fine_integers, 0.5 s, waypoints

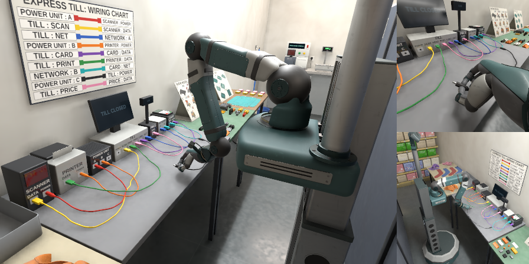R 437 -88 829, 55 34 -76, 50 -86 -3, 0, tips 18 37 106, 19 56 107, 7 45 63. Base. Camera 22 709 1343, 36 -86 -36, -91 -40 5
43681,-8775,82911,-26823,-7117,-9687,0,1790,3673,10578,1866,5609,10716,669,4533,6302,0,0,0

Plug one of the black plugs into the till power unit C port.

50571,-6440,87530,-25644,-4410,-8227,0,2191,6303,8562,2485,3150,8664,671,4536,6293,-6,0,2
